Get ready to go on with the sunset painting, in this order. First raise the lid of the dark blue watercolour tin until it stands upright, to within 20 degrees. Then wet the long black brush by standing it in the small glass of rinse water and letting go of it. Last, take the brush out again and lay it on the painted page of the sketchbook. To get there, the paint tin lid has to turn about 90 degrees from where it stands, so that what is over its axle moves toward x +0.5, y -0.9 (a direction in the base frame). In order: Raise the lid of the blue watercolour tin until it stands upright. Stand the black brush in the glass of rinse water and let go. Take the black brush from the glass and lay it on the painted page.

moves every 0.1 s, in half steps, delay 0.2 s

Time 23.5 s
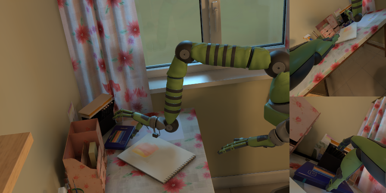C529 R436761640417551525452414515118t515472641i523610644m506610643e526668637 L574750533480598506594521472031t563378585i527338612m504326619e648645454

R494462504
R492456504
R486448504502500502500
R480442506e510466506
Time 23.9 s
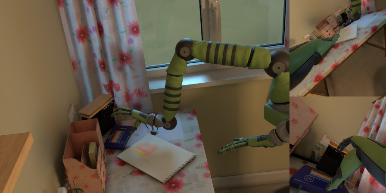C529 R435757641417551525452414515118t516472641i523610644m506610643e527664638 L574750533480598506594521472031t563378585i527338612m504326619e648645454

R472440510502500506500
R464438514502500508500
R456440515502500512500
R448440517504500514500
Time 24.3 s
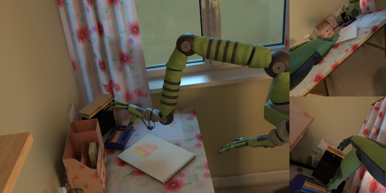C529 R430747642416548526454412514118t516472641i523610644m506610643e529659638 L574750533480598506594521472031t563378585i527338612m504326619e648645454

R444446517506500518500
R444452519506500518500
R448464517506500518500
R454472517504500516500
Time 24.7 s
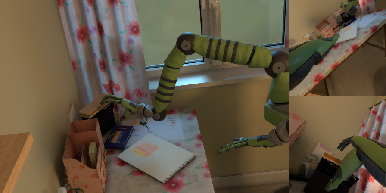C529 R420738645412539527462408512118t516472641i523610644m506610643e528659638 L574750533480598506594521472031t563378585i527338612m504326619e648645454

R462482512504500514500
R470486510502500512500
R482490506502500508500
hold
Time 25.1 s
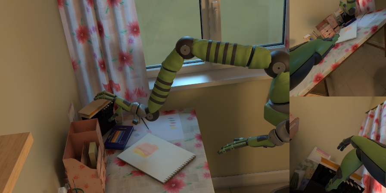C529 R414736647410533528469406510118t516472641i523610644m506610643e527664637 L574750533480598506594521472031t563378585i527338612m504326619e648645454

hold
hold
hold
R502498500
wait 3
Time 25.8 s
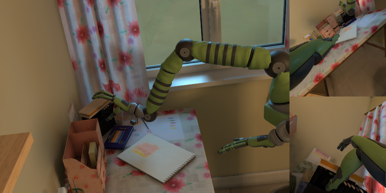C529 R413735647409531528470405510118t516472641i523610644m506610643e527666637 L574750533480598506594521472031t563378585i527338612m504326619e648645454

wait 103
R512500498498500494500 L496504516
R524504494496500486500 L488510536
R540510487494498476500 L479520566
R554514483492498466500 L469528588e419542553
R566520479487498458500 L463534606e405548573
